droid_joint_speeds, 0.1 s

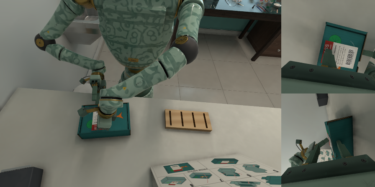R joints 42 48 -96 122 100 86 -11, 431 -144 86, 97 20 -13, -13 -3 -99, 56. L joints 95 -3 -115 60 122 -55 -5, 549 -91 86, 11 -34 -93, -98 -22 -3, 0. Torso joints 346. Base. Camera 775 88 682, -58 -3 -82, -11 99 5

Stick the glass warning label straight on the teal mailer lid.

[0.02, 0.00, 0.01, 0.00, 0.03, -0.01, 0.00, 0.49, 0.17, 0.01, -0.21, 0.42, -0.13, 0.26, 0.32, 1.00, -0.003, 0.000, 0.000, 0.00]
